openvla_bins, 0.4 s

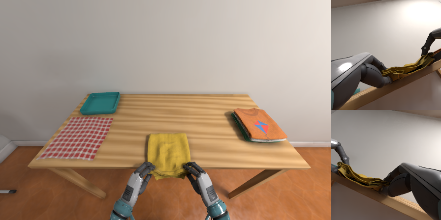R 89 246 488, -50 -17 85, 1 -98 -19, 2, tips 16 37 126, 21 55 127, 6 55 127. L -58 247 489, 51 -16 85, -1 98 19, 2, tips 16 -38 125, 21 -54 126, 6 -55 127. Base. Head 0 43. Camera 530, 0 -73 -68

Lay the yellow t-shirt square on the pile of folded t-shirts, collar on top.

128 114 117 124 128 128 0 128 128 128 128 128 128 128 128 128 128 113 118 124 127 126 0 128 128 128 128 128 128 128 128 128 128 128 128 128 128
